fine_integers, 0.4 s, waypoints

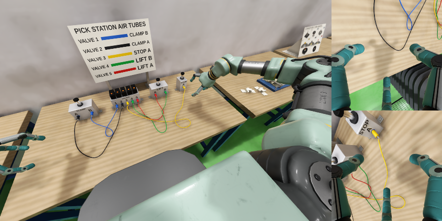R 551 -443 147, 49 12 -86, -84 -21 -50, 100, tips 0 -58 147, 50 29 147, -51 29 147. L 444 393 176, 21 -46 -86, 36 -78 50, 99, tips 0 58 147, 50 -29 147, -49 -28 147. Base. Head -23 50. Camera 96 -30 609, 59 -25 -77, -39 -92 0
55125,-44295,14703,-21183,16647,-4514,10021,0,-5800,14669,5029,2865,14694,-5061,2920,14675,44404,39348,17645,25612,5622,1527,9895,0,5821,14668,4953,-2862,14668,-4941,-2846,14663,0,0,0,-3995,8729

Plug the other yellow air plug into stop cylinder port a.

51855,-44180,16921,-21970,15396,-4154,10063,0,-5840,14661,5073,2880,14690,-5118,2921,14613,44376,39332,17662,25608,5620,1527,9952,0,5839,14664,4992,-2884,14665,-4981,-2868,14660,12,-6,5,-3992,8729
